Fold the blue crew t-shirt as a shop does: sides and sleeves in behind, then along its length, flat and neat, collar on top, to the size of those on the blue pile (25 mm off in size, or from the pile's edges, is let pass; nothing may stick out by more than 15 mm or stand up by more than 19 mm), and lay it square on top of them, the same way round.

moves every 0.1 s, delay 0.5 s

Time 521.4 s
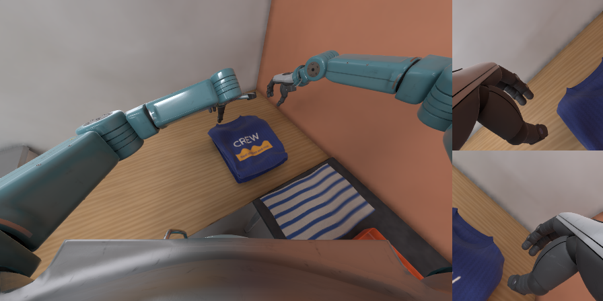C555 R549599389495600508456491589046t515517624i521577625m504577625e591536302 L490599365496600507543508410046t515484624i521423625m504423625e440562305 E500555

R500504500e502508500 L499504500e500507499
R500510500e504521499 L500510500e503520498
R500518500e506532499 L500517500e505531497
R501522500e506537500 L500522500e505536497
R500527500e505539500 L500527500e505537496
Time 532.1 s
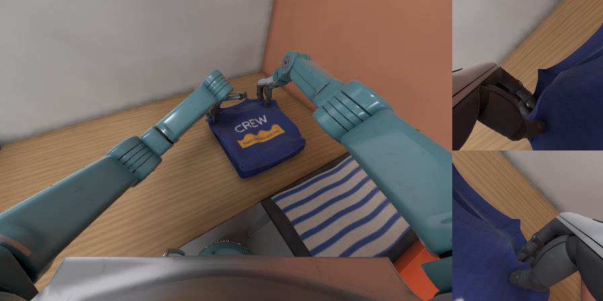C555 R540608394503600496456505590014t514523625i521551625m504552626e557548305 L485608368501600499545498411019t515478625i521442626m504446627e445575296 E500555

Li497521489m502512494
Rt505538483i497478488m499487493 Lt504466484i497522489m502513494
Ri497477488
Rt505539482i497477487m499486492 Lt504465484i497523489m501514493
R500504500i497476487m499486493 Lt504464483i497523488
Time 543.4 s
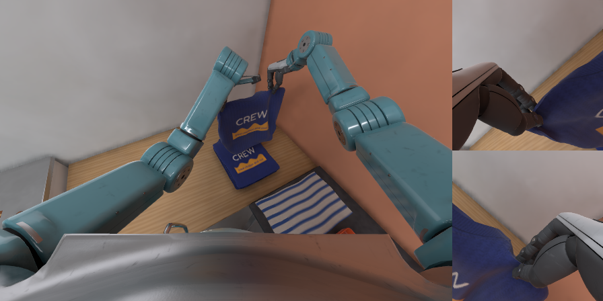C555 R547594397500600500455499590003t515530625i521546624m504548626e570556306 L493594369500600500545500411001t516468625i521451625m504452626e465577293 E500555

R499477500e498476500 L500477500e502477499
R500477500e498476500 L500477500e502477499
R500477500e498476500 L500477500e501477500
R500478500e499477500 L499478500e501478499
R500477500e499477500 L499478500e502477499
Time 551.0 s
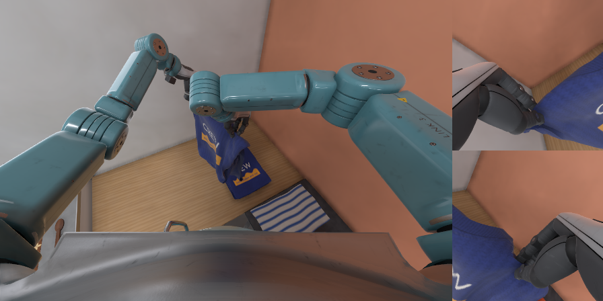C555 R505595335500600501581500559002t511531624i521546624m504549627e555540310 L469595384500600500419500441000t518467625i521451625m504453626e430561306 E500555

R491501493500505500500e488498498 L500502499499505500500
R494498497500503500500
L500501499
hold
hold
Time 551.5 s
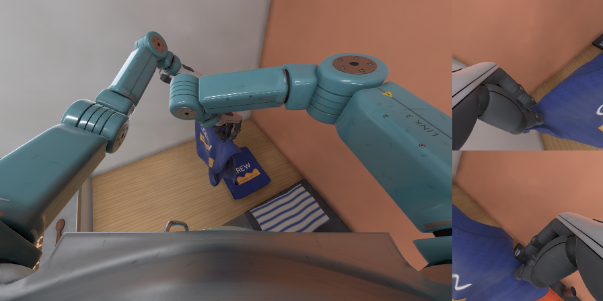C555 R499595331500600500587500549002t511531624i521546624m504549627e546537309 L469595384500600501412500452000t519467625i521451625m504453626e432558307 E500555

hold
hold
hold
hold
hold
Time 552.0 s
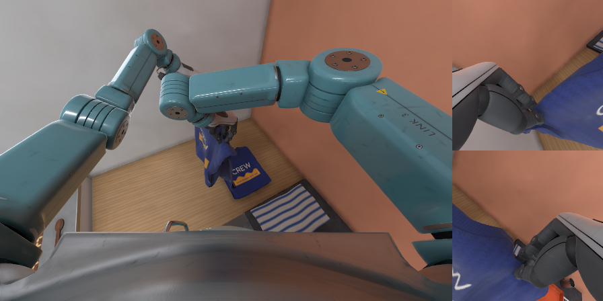C555 R496595330500600500589500545002t511531624i521546624m504549627e544537309 L469595384500600500411500455000t519467625i521451625m504453626e432557307 E500555

hold
hold
hold
hold
hold
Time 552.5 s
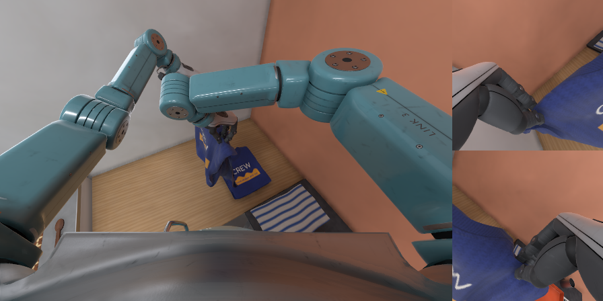C555 R496595330500600500589500545002t511531624i521546624m504549627e544537309 L469595384500600500411500455000t519467625i521451625m504453626e432557307 E500555

hold
hold
hold
hold
hold
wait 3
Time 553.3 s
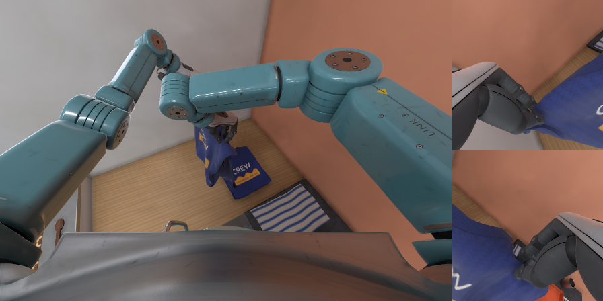C555 R496595330500600500589500545002t511531624i521546624m504549627e544537309 L469595384500600500411500455000t519467625i521451625m504453626e432557307 E500555

R503500499500498500500 L499500498500498501500
R507501499500496500500 L498500495500496501500
R510501499500494500500 L498501493500494500500
R510500498500493500500 L498501492500493500500
R511500499500493500500e515493502 L497501490500493500500
R512500500500493500500 L497501489500493500500
R512500500500492500500 L497501489500492500500
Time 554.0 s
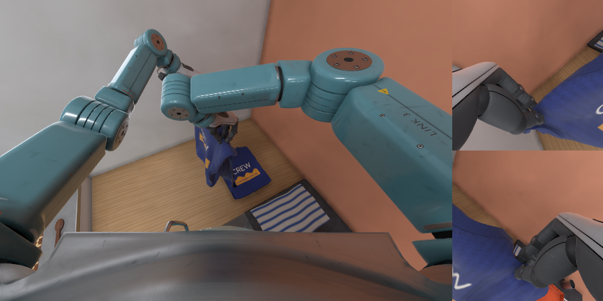C555 R498595329500600500588500548002t511531624i521546624m504549627e546537309 L469595383499600500412499453000t519467625i521451625m504453626e430559307 E500555

R512501499500491500500e515485500 L498501488500491499500
R514500499500490500500e514478499 L498500487500490499500
R515500499499490500500e517479498 L498500486499490500500
R514500500499489500500 L498500485500489500500
R515501500500489500500 L499502484500489500500
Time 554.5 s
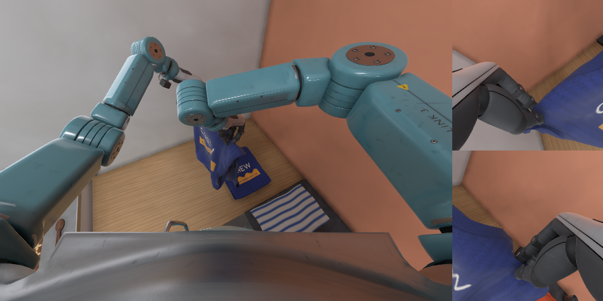C555 R504596329500600500581500559002t511531624i521546624m504549627e554535310 L468596378499600500419499441000t519467625i521451625m504453626e424568302 E500555

R515500501500489500500 L499501483500489500500
R515500501500489500500 L499501483499489500500
R514501502500489500500 L499501482499488500500
R514501502500488500500 L499500482500488500500
R514501502500488499500 L500501481500488500500
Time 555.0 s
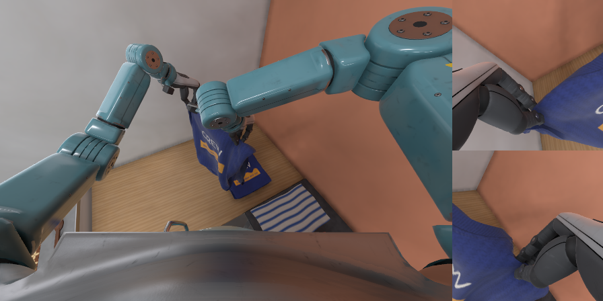C555 R511595329500600500568500574002t512531624i521546624m504549627e563525309 L467595370500600501432500427000t519467625i521451625m504453626e419576296 E500555

R513501502500488500500 L501501481500489500500
R512501503500488500500 L501501481499489500500
R512500503500488500500 L501501481499488500500
R512500504500489500500 L502501481500488500500
R511501504500489500500 L503501481500489501500
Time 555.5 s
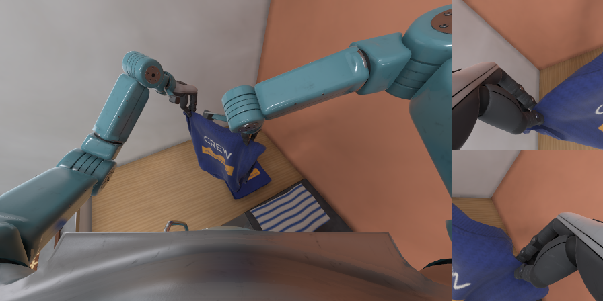C555 R519595330500600500551500586002t512531624i521546624m504549627e575524307 L466595361500600500450500414000t519467625i521451625m504453626e415582290 E500555

R510501503500489500500 L503501482499490501500
R509500503500490500500 L503501483499490500500
R508500503500491500500 L503501483500490500500
R507501503500491500500 L504501483500491500500
R507501503500491500500 L504500485500492500500
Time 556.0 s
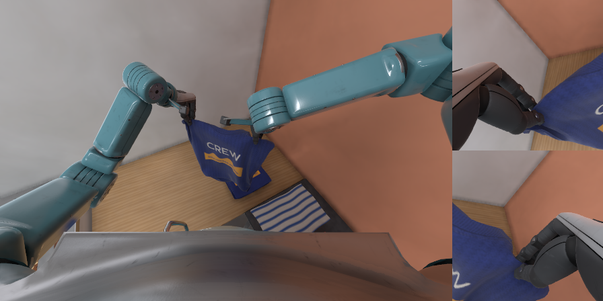C555 R525596332500600500531500595002t512531624i521546624m504549627e586523304 L467596351500600500469500405000t519467625i521451625m504453626e415587286 E500555

R506500503500491500500 L504500486500492500500
R505500503500492500500 L504501487499492500500
R504500503500493500500 L503501488499493500500
R504500503500494500500 L503500489500494500500
R504500502500495500500 L503500491500495500500
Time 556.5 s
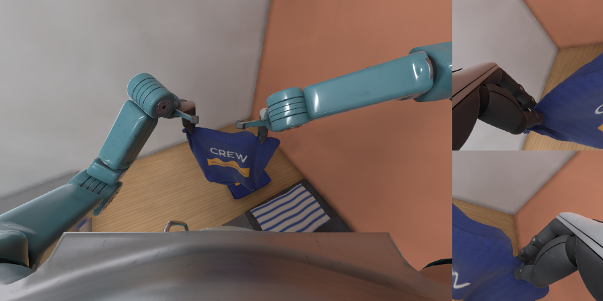C555 R529597333500600500514500599002t512531624i521546624m504549627e594523300 L469596342500600500486500401000t519467625i521451625m504453626e418591283 E500555

L502500494500497500500
hold
hold
hold
hold
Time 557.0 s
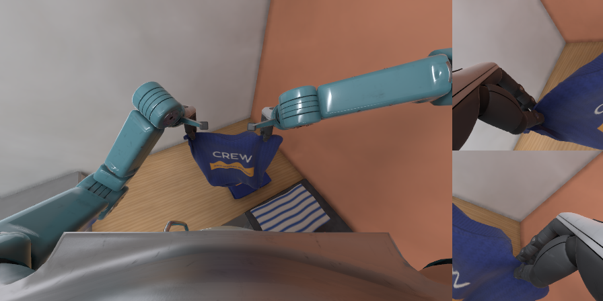C555 R531597335500600500502500600002t513531624i521546624m504549627e599524297 L470597336500600500498500400000t519467625i521451625m504453626e421593282 E500555

R500500500 B500500507
B499500520
B498500535
R499500500500499500500 B498501549
B498501559
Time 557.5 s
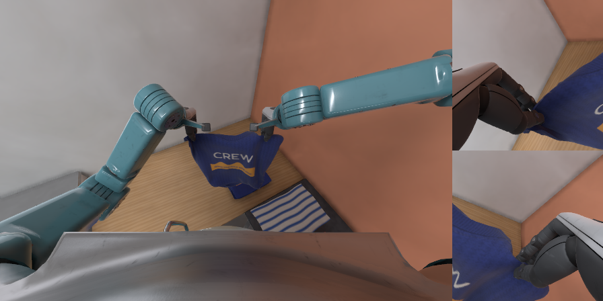C555 R532597335500600500501500600002t513531624i521546624m504549627e600524297 L471597335500600500499500400000t519467625i521451625m504453626e421593281 E500555

B498501566
B497500569
B497500569
B498501566
R500499499 B498501559
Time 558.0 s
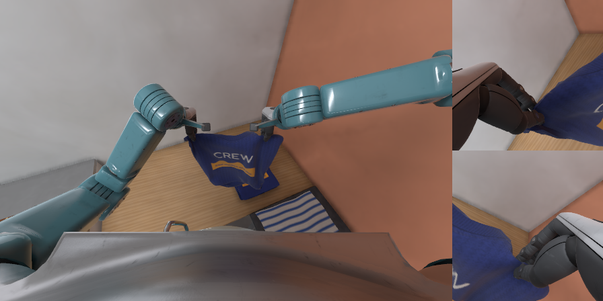C555 R532597335500600500500500600002t513531624i521547624m504549627e600524297 L471597335500600500499500400000t519467625i521451625m504453625e421593281 E500555

L499500501 B498500548
B499500534
B499500520
hold
Li497527485
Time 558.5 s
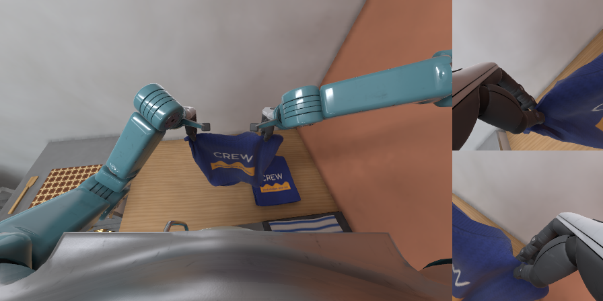C555 R532597335500600500500500600002t513531624i521547624m504549627e600524297 L471597335500600500499500400000t520466625i521451625m504454625e421593282 E500555

hold
hold
hold
hold
hold
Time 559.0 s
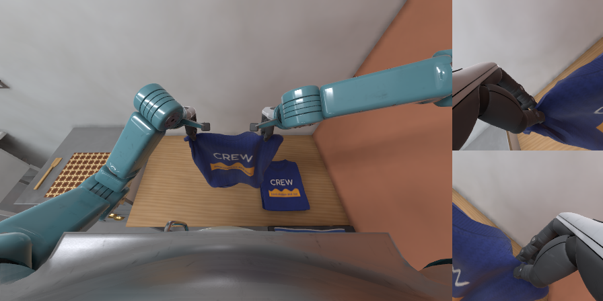C555 R532597335500600500500500600002t513531624i521547624m504549627e600524297 L470597335500600500499500400000t520466625i521450625m504454625e421593282 E500555

R500500500
R500503500e501507500 L500503500
R500506500e504519499 L500507500e503508499
R500510500e505526499 L500511500e504513498
R500514500e505529499 L500513500e504517499
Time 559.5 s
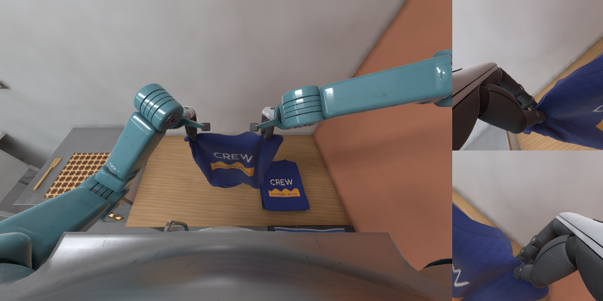C555 R532597335500600500500500600002t513531624i521547624m504549627e600524297 L471597335500600500499500400000t520465625i521450626m504454625e421593282 E500555

R501518500e504532499 L500517500e503520499
R501521500e504535499 L500521500e503523498
R500524500e503536499 L500524500e502524497
R500526500e502536499 L500526500e501525496
R500523500e502532499 L500524500e502524497
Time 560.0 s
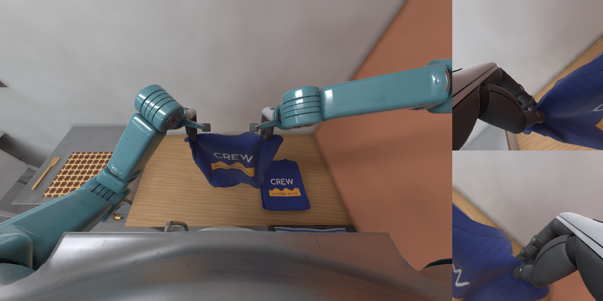C555 R531597335500600500500500600002t513531624i521547624m504549627e601529296 L471597335500600499499499400000t521466625i521450626m504454625e422594281 E500555

R500520500e501529499 L500521500e502522499
R500520500e501528499 L500519500e502521500
R500521500e501528499 L500520500e502522500
R500521500e501528499 L500521500e502523499
R500522500e501529499 L500522500e501523499
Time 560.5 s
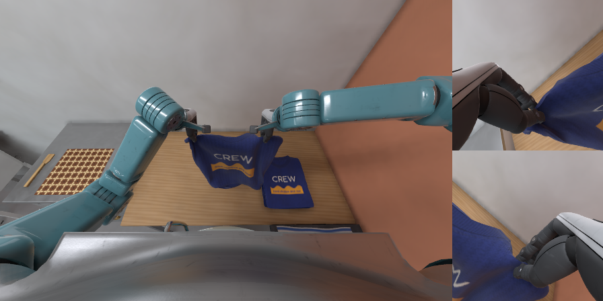C555 R532599334500600500500500600002t513531624i521547624m504549627e603537296 L471599335500600500499500400000t521466625i521450626m504454625e423596279 E500555

R500521500e501528499 L500520500e501522500
R500521500e501528500 L499521500e501522499
R500520499e500527500 L499521500e502522499
R500520500e500526500 L500521500e502522500
R500521500e500527500 L500521500e502522500
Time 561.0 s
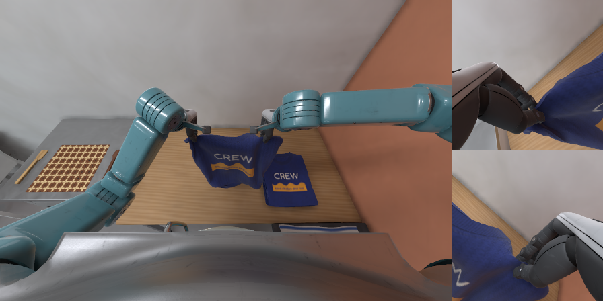C555 R532599334500600500500500600002t513531624i521547624m504549627e603541295 L471599335500600500499500400000t521466625i521450626m504454625e424596278 E500555

R500521500e500527500 L500521500e502522500
R500520500e500527500 L500520500e502522500
R500520500e500526500 L500519500e502521501
R500521500e500527500 L500521500e501522500
R500521500e500527500 L500521500e501522500
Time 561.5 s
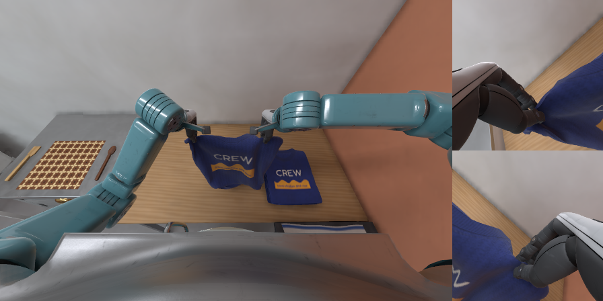C555 R532599334500600500501500600002t513531624i521547624m504549627e604544295 L470599334500600500499500400000t521466625i521450626m504454625e425597278 E500555

R500521500e500528500 L500522500e502522500
R500520500e500527500 L500520500e502522501
R500520500e500527500 L500520500e502522501
R500521500e500527500 L500520500e502522501
R500521500e500527500 L500521500e502522501
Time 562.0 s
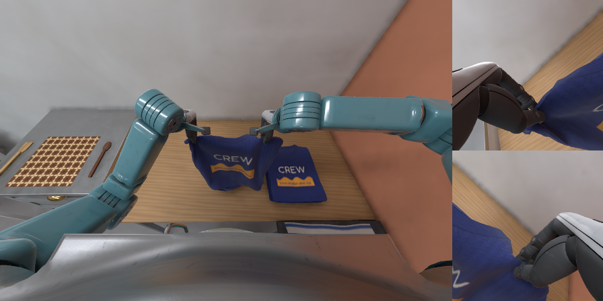C555 R531599333500600500500500600002t513531624i521547624m504549627e604547294 L470599334500600500499500400000t521466625i521450626m504454625e426598277 E500555

R500521500e500528500 L500522500e502523500
R500521500e500529500 L500521500e502523500
R500520500e500529500 L500521500e502523501
R500521500e500529501 L500520500e502523501
R500521500e499529501 L500520500e501522502
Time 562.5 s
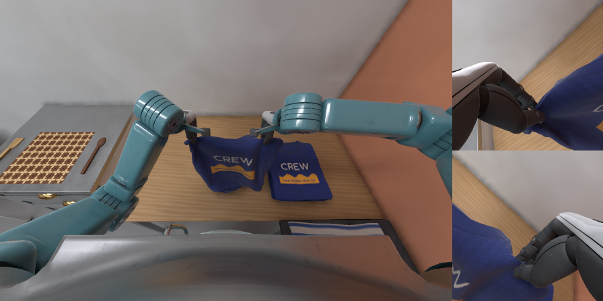C555 R531599332500600500501500600002t513531624i521547624m504549627e604551293 L471598333500600500499500400000t521466625i521450626m504454625e427598276 E500555

R500520500e499530501 L500520500e496519505
R500518499e499530501 L500518500e491516508
R500514500e499528502 L499515500e491514511
R500511500e498523501 L500511500e493510508
R500507500e498518499 L500507499e495505504
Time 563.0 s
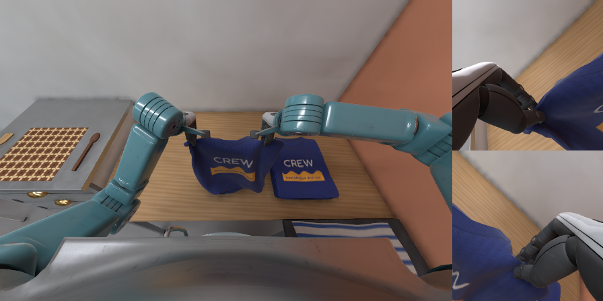C555 R531598330500600500500500600002t513531624i521547624m504549627e604555291 L471598331500600500499500400000t520466625i521450626m504454625e428599275 E500555

Re498511498
R500501499
hold
hold
hold
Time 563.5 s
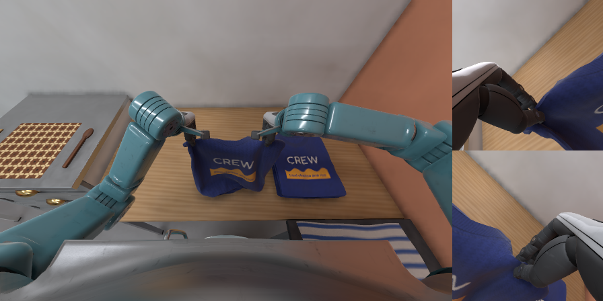C555 R532596329500600500500500600002t513531624i521547624m504549627e603559290 L470596329500600500499500400000t520466625i521450626m504454625e424597277 E500555

hold
hold
hold
hold
hold
hold
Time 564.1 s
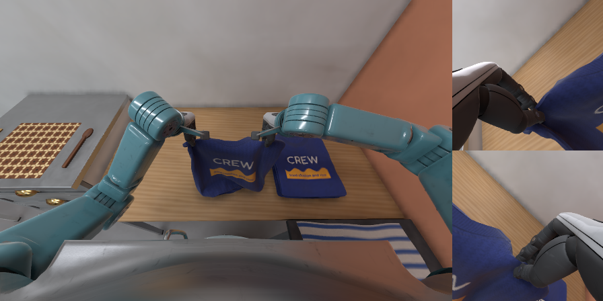C555 R532597329500600500500500600002t513531624i521547624m504549627e603560290 L470597329500600500499500400000t521466625i521450626m504454625e424597277 E500555

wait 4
R499503503501500500500 L499503504501500500500
R499507507502500500500 L499507507502500500500
R499510509503500500500 L498510509503500500500
R499510510503500500500 L498510509503500500500
R498511510504500500500 L498511510504500500500
R498511511504499500500 L499512511504500500500
R498512512504500500500 L498512512504500500500
R498513513504500500500 L498513513504500500500
R498514514505500500500 L498514514505500500500
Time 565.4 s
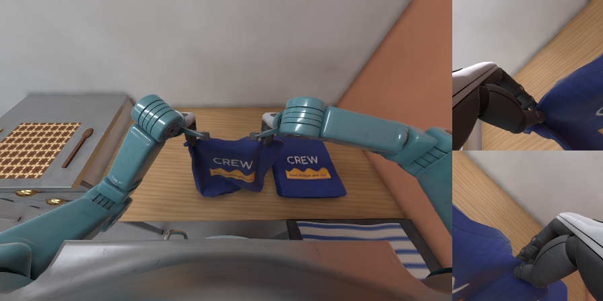C555 R531600332500600503501497600002t513531624i521547625m504549627e602562289 L470599332500600503499503400000t521465625i521450626m504454625e422597275 E500555

R498515514505500500500 L498514514506500500500
R498515514505500500500 L497515515505500500500
R498516515506500500500 L497516515505500500500
R497516517506499501500 L498517516506500499500
R497517517506499501500 L498517516506500499500
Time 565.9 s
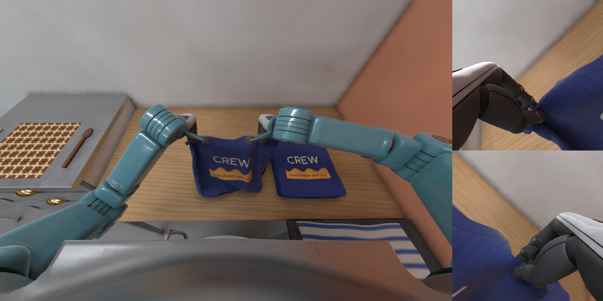C555 R530606338501600510501490600002t513531624i521547625m504549627e601566289 L469606339500600510499510400000t521465625i521450626m504454625e419599272 E500555

R498517517506500500500e494506501 L497518516506500500500
R498517517506500500500 L497518517506500500500
R497518517506500500500 L497518518506500500500
R497518517506500500500 L497517518506500500500
R498518517506500500500 L497518517506500500500
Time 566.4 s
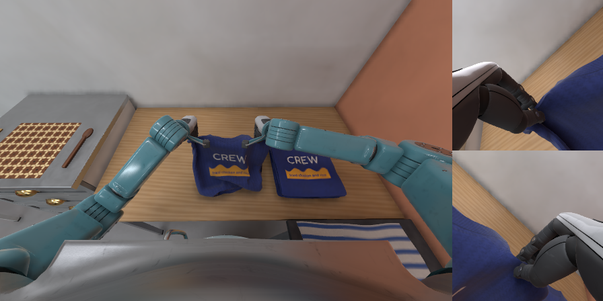C555 R529614347500598519500481598002t513532624i521547625m504549627e598571288 L468614347500598519499519402000t521465625i521450626m504454625e417600268 E500555

R498518518507500500500 L498518517506500500500m501511493
R497518517507500500500 L498518517506500500500
R497518517506500500500 L498518517507500499500e503500501
R498519516506500500500 L498518516506500499500
R499518515506500501500 L498518515506500500500
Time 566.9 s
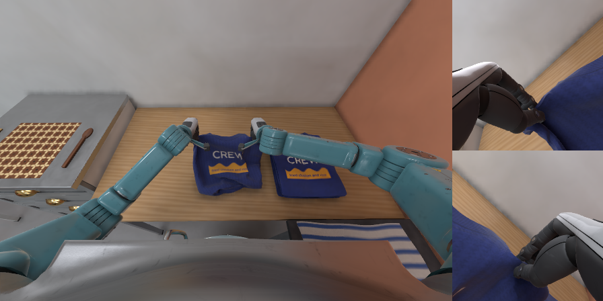C555 R527623357500595530500470595001t513532624i521547625m504549627e593575288 L466623357500596530499530404000t521465625i521450626m504455625e418601267 E500555

R499519513506500501500 L499519514506500500500
R500518513506500500500e488507500 L499519512506500500500
R500519511505500500500 L499518511505500500500
R500518510505500500500 L500519509505500500500
R500519507505500500500 L500518507505500500500
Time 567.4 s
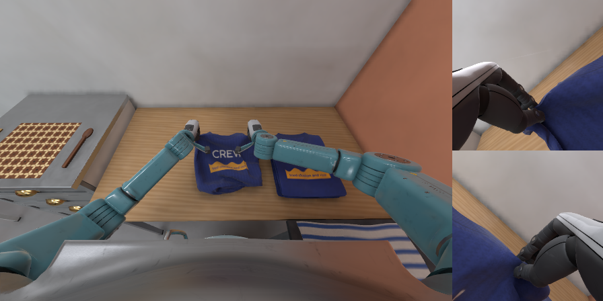C555 R526633366501592540500460592001t513532624i521547625m504549627e587581287 L466633366500592540499540408000t521465625i521450626m504455625e420602267 E500555

R500518505505500500500 L500518504505500500500
R500518502504500500500 L500518503504499500500
R501517501504500500500 L500517501504499500500
R500516500504500500500 L500515501504500500500
R500514501504500500500 L500515500504500500500
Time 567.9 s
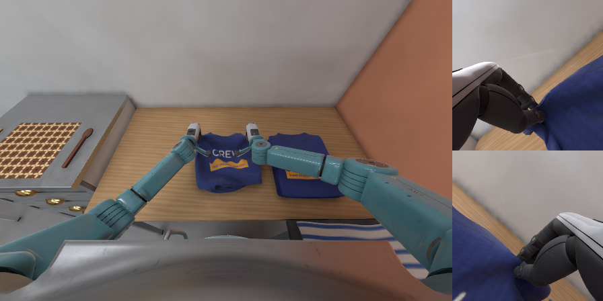C555 R526643372500587549501451587001t513532624i521548625m504549627e580585287 L465643373500587548499548413000t521465625i521450626m504455625e427603266 E500555

R499513501503500500500 L499514501503500500500
R500512501503500500500 L500512500502500500500
R500508500 L500507500
hold
hold
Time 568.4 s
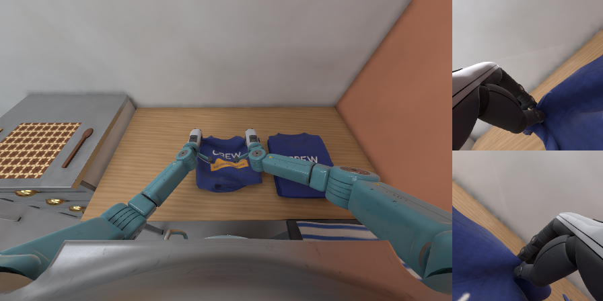C555 R526652374500584555501445584001t513532624i521548625m504549627e573590284 L465652374500584555500555416000t521465625i521450626m504455625e434605265 E500555

hold
R501500500
hold
Rt506537483i497477487m501486491 Lt499464483i497525486m501510493
Rt504523492i499492496m500499496 Lt497479492i499510495m500497498
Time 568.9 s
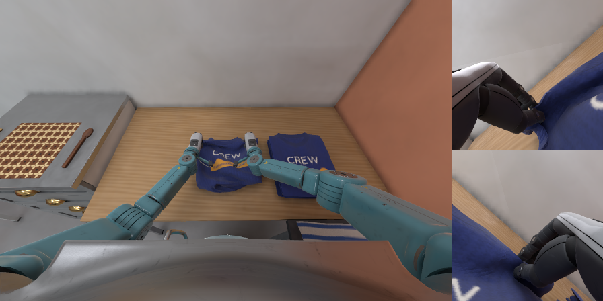C555 R526656374500582558501442582001t513532624i521548625m504549627e570592283 L465656374500582557500557418000t521465625i521450626m504455625e436605265 E500555

Rt502499499i500515501m500513499 Lt495504499i500486501m500482501
Rt502484501i500525501m500524501 Lt494520500i500476500m500474501
Rt502480501i499524500m500520500 Lt494522500i500478499m500478500
Rt501484500i499519499m500517499 Lt497518500i500482498m500483499
Rt500494499i500508499m500508498 Lt499506500i500493500m500492500
Rt500499500i500502500m500503500 Lt500501500i500498500
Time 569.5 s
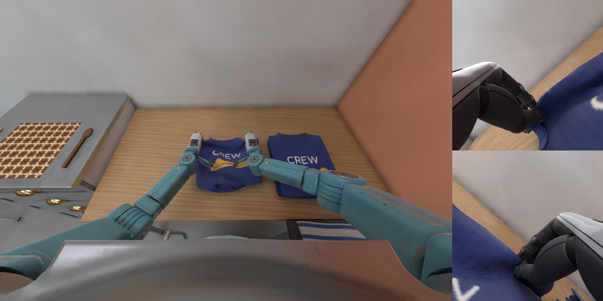C555 R526656374500582558501442582004t513534624i522553626m504554626e570592283 L465656374500582557500557418002t520464624i521446626m504447625e436605265 E500555

Lt500498500
Ri500499500 Li500501500
hold
hold
hold
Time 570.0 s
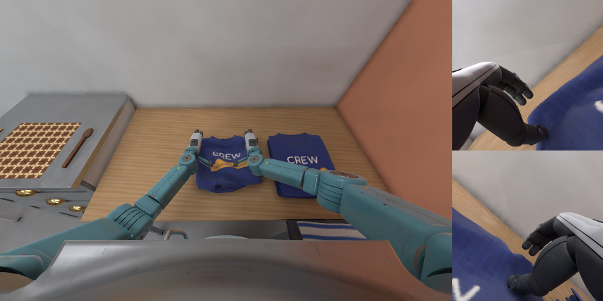C555 R526656374500582558501442582047t515516625i521578626m504578626e570592283 L465656374500582557500557418047t515484624i521422625m504422625e436605265 E500555

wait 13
R500496500498500500500 L500496500499500500500
R500491500496500500500 L499491500497500500500
R501488500494500500500 L499488500495500500500
R501487499493500500500e514490507 L499487499493500500500
R501485499493500500500e514488508 L500486499493500500500
R501485498492500500500 L500486498492500500500
R501485496492500500500 L499485496491500500500
R501485495492500500500 L499485495491500500500
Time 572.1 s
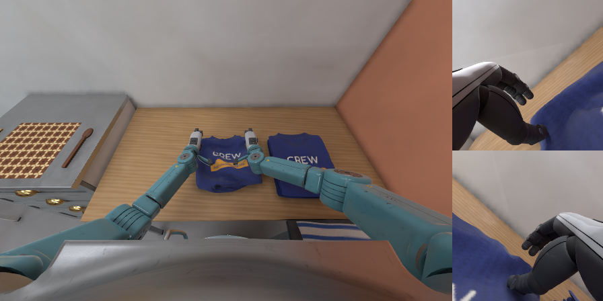C555 R526653374500585553501447585046t515516625i521577625m504577626e573590284 L465653374500584554500554416046t515484624i521423625m504422625e434605265 E500555

R501485495491500500500 L499485495492500499500
R501486494491500500500 L499486495492500499500
R501487495492500500500 L499487495492500500500
R500488495493500500500 L499488495493500500500
R501489496494500500500 L500490495494500500500
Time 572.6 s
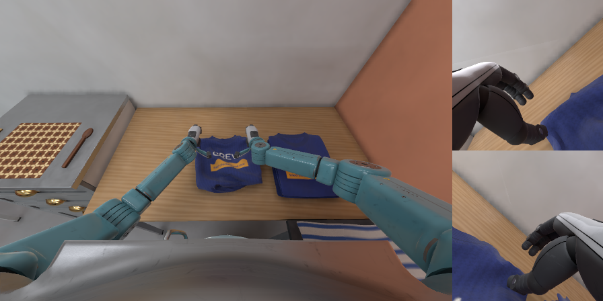C555 R527645372500591541501459591046t515516625i521577625m504577626e580584288 L465645372500591541500541409046t515484624i521423625m504422625e427603268 E500555

R501491496495500500500 L500491496495500500500
hold
R500499499 L499498499
hold
L500500500
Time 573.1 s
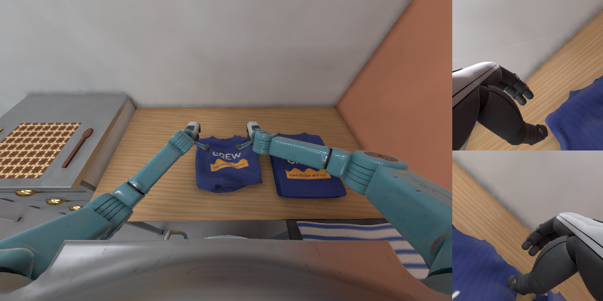C555 R527639368500596528501472596046t515516625i521577625m504577626e585579290 L464639369500596528500528404046t515484624i521423625m504422625e423600271 E500555

R500500500
hold
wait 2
L501500501
hold
L500500500
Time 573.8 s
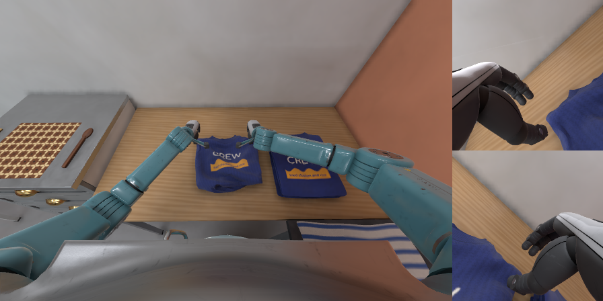C555 R527638368500597526501474597046t515516625i521577625m504577626e585578290 L464638368500597526500526403046t515484624i521423625m504422625e422600271 E500555

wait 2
R500499500e502499503 L500499500e499503501
Re504501504 Le498506502
Re505505503 Le497510502
R500499500e505508503 Le497512503
Re506510504 Le497514504
Re507511505 Le497516505
Re507512506 Le496518506
